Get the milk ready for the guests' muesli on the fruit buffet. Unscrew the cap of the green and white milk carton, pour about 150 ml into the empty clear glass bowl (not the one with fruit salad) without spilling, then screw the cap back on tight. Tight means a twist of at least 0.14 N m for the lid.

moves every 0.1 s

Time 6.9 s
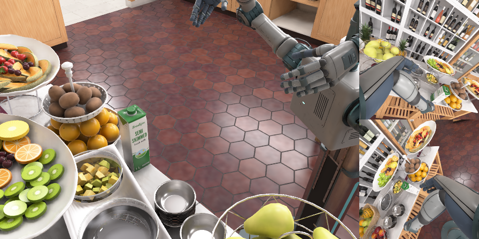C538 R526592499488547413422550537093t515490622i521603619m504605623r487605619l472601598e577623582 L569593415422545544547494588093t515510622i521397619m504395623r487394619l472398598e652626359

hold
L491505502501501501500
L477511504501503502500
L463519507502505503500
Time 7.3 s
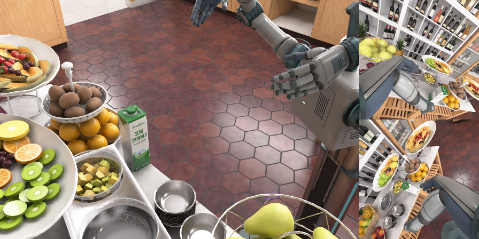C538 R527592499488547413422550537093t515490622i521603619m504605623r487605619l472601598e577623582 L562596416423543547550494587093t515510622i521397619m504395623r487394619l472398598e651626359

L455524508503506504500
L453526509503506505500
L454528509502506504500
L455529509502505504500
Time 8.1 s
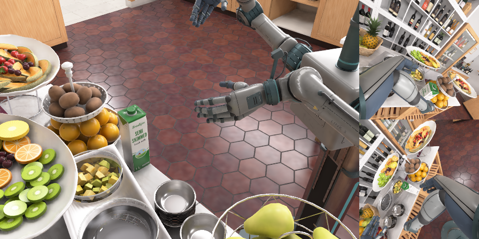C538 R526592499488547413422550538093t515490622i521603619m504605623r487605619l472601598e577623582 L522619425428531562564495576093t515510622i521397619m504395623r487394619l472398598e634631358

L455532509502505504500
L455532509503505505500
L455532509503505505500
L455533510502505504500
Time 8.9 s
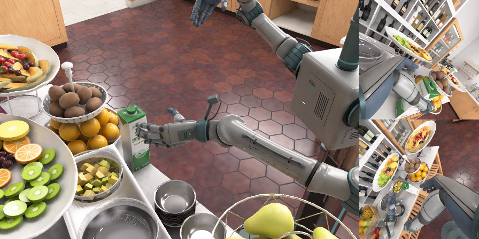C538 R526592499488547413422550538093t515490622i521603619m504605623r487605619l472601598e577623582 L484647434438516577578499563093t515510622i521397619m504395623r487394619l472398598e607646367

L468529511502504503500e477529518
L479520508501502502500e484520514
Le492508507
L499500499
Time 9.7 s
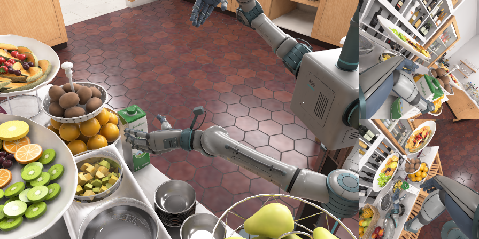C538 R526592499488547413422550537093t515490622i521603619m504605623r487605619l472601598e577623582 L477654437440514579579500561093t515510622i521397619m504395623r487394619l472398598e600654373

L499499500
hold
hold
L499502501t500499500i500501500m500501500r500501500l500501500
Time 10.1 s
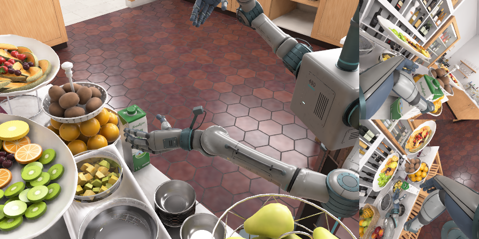C538 R526592499488547413422550537093t515490622i521603619m504605623r487605619l472601598e577623582 L477653437440514579579500561093t515510622i521397619m504395623r487394619l472398598e600654373

L496507506t500495500i500504501m500505500r500505500l500503502
L492514512r500505500
L488519516t500495500m500505500r500505500
L487522517500499500500l500502501
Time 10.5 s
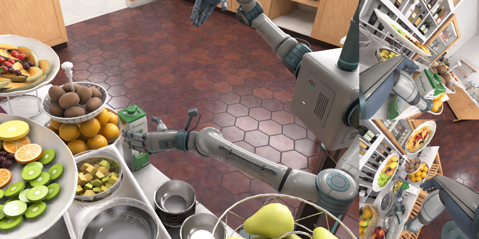C538 R526592499488547413422550537093t515490622i521603619m504605623r487605619l472601598e577623582 L473660442440514579579500561089t515504622i521400620m504401623r488401620l472401600e596658377

L486523517
L487521517t500499500i500497499
L488515516t500492501i500500501m500502500
L490509514t500499500m500501500
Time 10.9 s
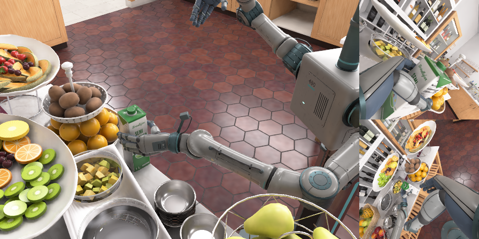C538 R526592499488547413422550537093t515490622i521603619m504605623r487605619l472601598e577623582 L467668449439514578579500561084t515500623i521399620m504402623r488401620l472403601e591664385

L495504508t500501500
L499501503i500503501
hold
hold
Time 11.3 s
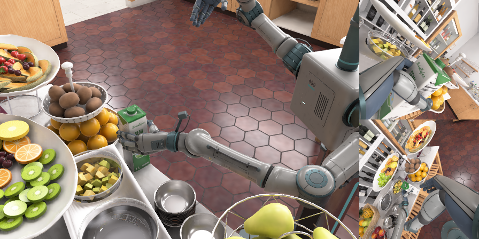C538 R526592499488547413422550537093t515490622i521603619m504605623r487605619l472601598e577623582 L466668450439514578579500561085t515502622i521402621m504402623r488401620l472403601e590665387

hold
hold
hold
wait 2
Lt500496500m500505500r500504500l500501500
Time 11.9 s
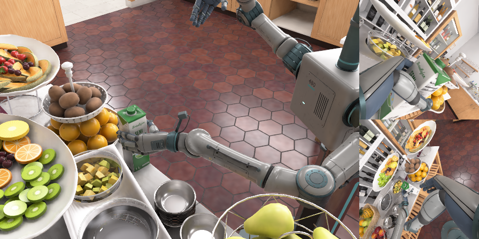C538 R526592499488547413422550537093t515490622i521603619m504605623r487605619l472601598e577623582 L466668450439514578579500561085t515502622i521402621m504402623r488401620l472403601e590665387

L500500501
Lm500505500r500504500l500499500
Lt500496500m500505500r500504500l500498499
Lm500505500r500504500
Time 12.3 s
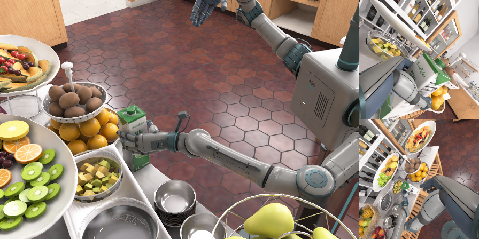C538 R526592499488547413422550537093t515490622i521603619m504605623r487605619l472601598e577623582 L466668450439514578579500561078t515498622i521402621m504408623r488406620l472402601e590665387

Lt500497500m500505500r500504500l500502501
Lt500497500m500499500r500504500l500503502
Lm500499500r500504500
Lt500498500r500504500l500503501
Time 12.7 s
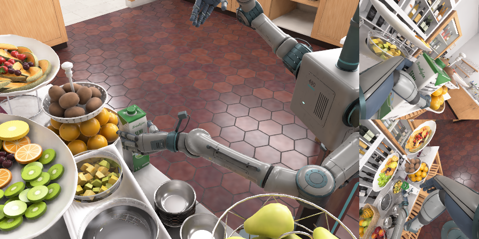C538 R526592499488547413422550537093t515490622i521603619m504605623r487605619l472601598e577623582 L466668451439514578579500561074t515495622i521402621m504409623r488410620l472404602e590665387

Li500502501m500501500r499500500l500506502
Lt500488500i500508502m500505500r500502500
Lt501475497i499514503m500509500r500504500
Lt502466493i499519502m500511499r500505500
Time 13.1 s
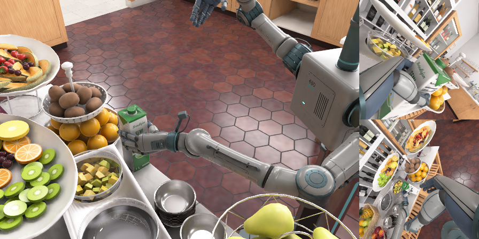C538 R526592499488547413422550537093t515490622i521603619m504605623r487605619l472601598e577623582 L466668451439514578579500561066t515490622i521407622m504412623r487411619l472410604e590665387

Lt502468493i499516502r500505500
Lt503466491i500516501m500513498r500506500l501503502
L500500501t503465491i500515501m500514498r500507500l501505502
hold
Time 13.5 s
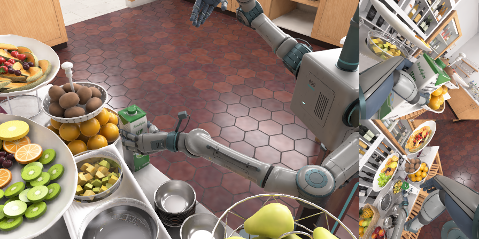C538 R526592499488547413422550537093t515490622i521603619m504605623r487605619l472601598e577623582 L466668451439514578579500561061t516488623i521412623m504414623r487413619l472412605e590665387

L500500502t502465490i500513501l500499500
L499500502l499500500
hold
hold
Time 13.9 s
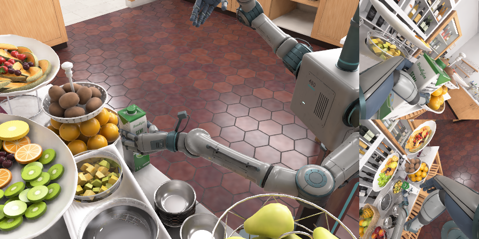C538 R526592499488547413422550537093t515490622i521603619m504605623r487605619l472601598e577623582 L466668451439514578579500561061t516489623i521411623m504414623r487414619l472413605e590665388

hold
Lm500512499r501506500l501499500
Ri501500500r500493502l500499501
Ri502500500m501500500r500469502l501484506
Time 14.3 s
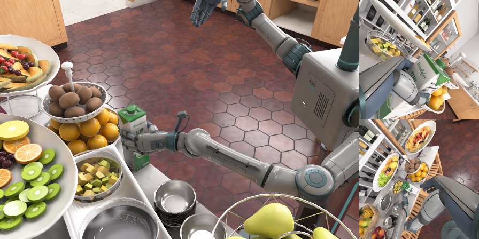C538 R526592499488547413422550537093t515490622i521603619m504605623r487604620l472601599e577623582 L466668451439514578579500561061t516489623i521411623m504414623r487414619l472412605e589665388

Rm502500500r502439484l505455503 Ll500501500
Rm502500500r503438461l508440484
Ri501500500r501460458l508452470
Rr501488475l505476473 Lt501464490l500497499
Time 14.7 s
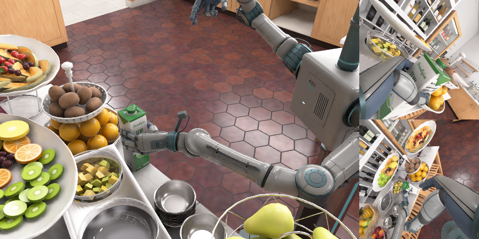C538 R526592499488547413422550537093t515490622i523603619m506605623r490534589l479541589e577623582 L466668451439514578579500561061t516489623i521412623m504414623r488414619l472413605e589665388

Rr501498492l503492484
Rr501499497l502497493
R500503499501501500500t500512500i500490503m500488500r501498497l502499495 L500497501m501512498l500497499
R500509496503503500500 L501491501
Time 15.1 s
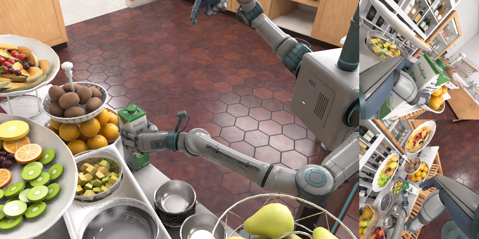C538 R526592499488548413422550538093t515493622i524601620m506602623r491532579l481533572e577623582 L466668451439514578579500561061t515489623i521412623m504414623r488414619l472410604e589665387

R500515493506505500500t500511500m500489500 L503484500
R500520490509506499500t500511500i500489502m500489500 L505477498
R502524486511508499500t500511500i500488501m500488500 L510475499500499501500t507464491i500511501m501511499r500506500
R503528483512510498500t500510500i500488501m500488500 L515476500499497502500
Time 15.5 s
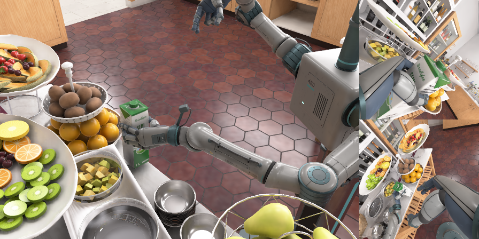C538 R525601495481558421427546551063t515508622i524586623m506586623r492531578l482533571e576620580 L468662451439514578578500562061t511490622i521413623m504414623r487413619l472408603e590660385

R502530481513511498500t500507500i500490500m500495500 L519481502499496502500t508463490
R500530481513511497500t500505500i500498500m500495500 L521488503499495502500e508503491
R500529481513511496500t500505500i500499500m500496500 L524496505498494502500
R500528480513512495500t500499500i500499500 L527501506498493502500
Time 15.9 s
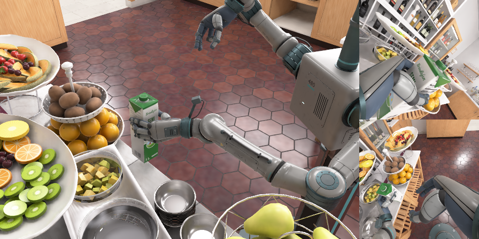C538 R525615487472573437439537570048t515516622i524579623m506578623r492531578l482533571e572613572 L476657452432514572573503568061t513490622i521413623m504415623r487414619l472408603e593661381

R500527480513512495500t500501500 L530505507499493502500t508463490
R500525481512511494500t500502500 L532510508499494502500
R499525481512511493500t500500499i500498500 L533512509499494503500e508514496
R499524481511512493500t500502500i500499500 L534516510499493503500
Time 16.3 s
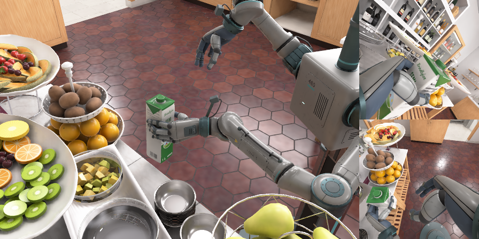C538 R524627479471585457456528585045t515518622i524577623m506577623r492531578l482533571e569605558 L489662455425513565566506575061t515490623i520413623m504415623r487415619l472408603e597665378

R499523481511512492500t500501500 L534517510499493503500
R499522482510511492500 L534518510499494502500
R499522483510511491500 L534519511498494502500e503514504
R498521484509511490500 L533518511498493503500
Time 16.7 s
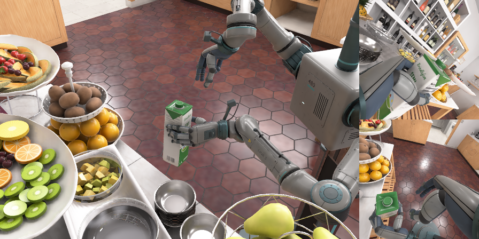C538 R523637472476594476475518595044t515518622i524577623m506577623r492531578l482533571e566599540 L504670459418512557558510581061t515490623i520413623m504415623r487415619l472408603e599670379

R498519486508510491500e501493461 L530516510499494503500
R499517488507509492500e505494464 L525513509499495502500
R499513490505507493500e505496470 L522510508499495502500
R500512492503505495500e502499479 L519507507499495503500
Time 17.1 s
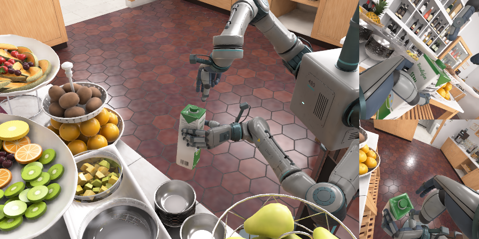C538 R522645467487599489490510599044t515518622i524577623m506577623r492531578l482533571e567597524 L515677461413509549550512586061t515490623i520413623m504415623r487415619l472408603e599676381

R500509495e501500489 L514505506499496502500
hold
R501500500500500500500 L502499501
hold
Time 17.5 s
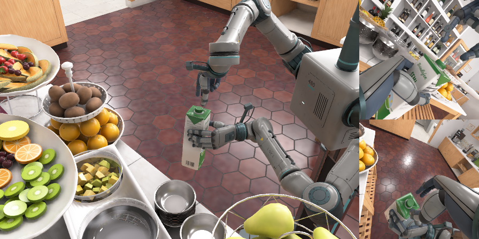C538 R522648466489599491493509599044t515518622i524577623m506577623r492531578l482533571e567597521 L518678463411508546546514588061t515490623i520413623m504415623r487416619l472408603e598678383

R501500500
hold
R500501501t500504500i500496500m500497500 Lt504462490i501510501m500510499
R499508503t500508498i500493499m500496499r500500499l501499499 L500498500500502501500
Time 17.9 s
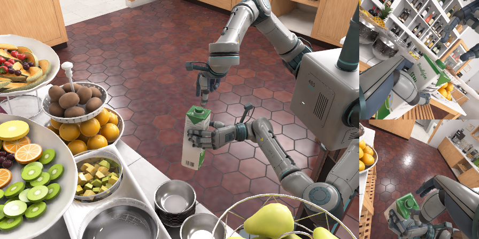C538 R522648466489599491493509599042t515519622i524576623m506576623r492531578l482533571e567597521 L518678463411508546546514588061t515490623i520413623m504415623r487416619l472408603e598678383

R498515505t500503500i500497500m500497500l501500500 L499499500500504502500
R497518504 L498499500500505503500
R498517501 L498498500499504503500
R499514500
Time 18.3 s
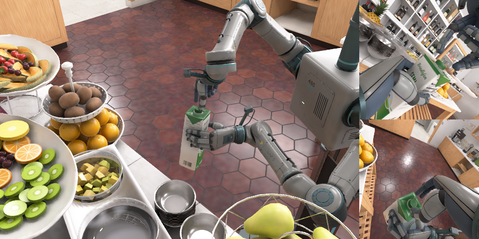C538 R520655467489599491493509599036t515522622i524573623m506573623r492531578l482532570e564601523 L517678463414505551551515585061t514490623i521412623m504415623r487415619l472408603e600677381

R500511500
R500507500
R500504500
hold
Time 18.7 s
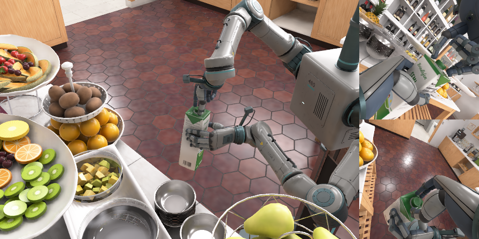C538 R520659467489599491493508599036t515522622i524573623m506573623r492531578l482532570e562603523 L517678463414505551551516584061t514490623i521412623m504415623r487415619l472408603e600677381

R501500500
hold
hold
hold
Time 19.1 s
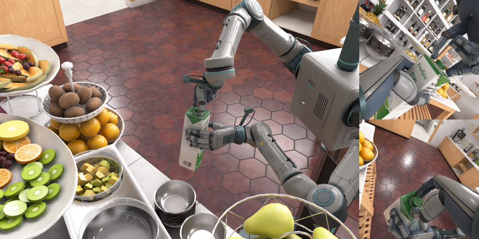C538 R520659467489599491493509599036t515522622i524573623m506573623r492531578l482532570e562603523 L517678463414505551551516584061t514490623i521412623m504415623r487415619l472408603e600677381

hold
R502499500 L502497500
hold
hold
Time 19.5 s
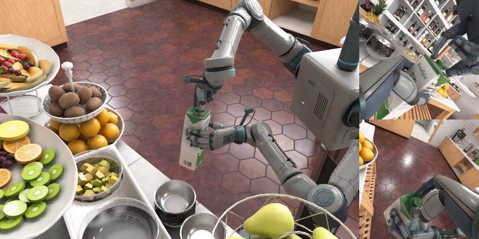C538 R520659467489599491493508599036t515522622i524573623m506573623r492531578l482532570e562603523 L517678463414505551551516584061t514490623i521412623m504415623r487415619l472408603e600677381

hold
R501500500500499500500t500506500i500492500m500494500
Rt500511500 L500498500500501500500
R501499500500499500500t500507500i500491500m500494500 Lt506462490i500509501r500505500
